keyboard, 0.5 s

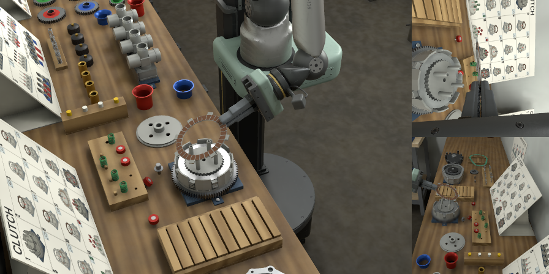R 5 850 964, -84 38 -38, -36 -92 -11, 2. Base. Camera 1024, -3 68 73, 100 5 0

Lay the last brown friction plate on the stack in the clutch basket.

> d5 f42 w12 k2 e2 j10 x2
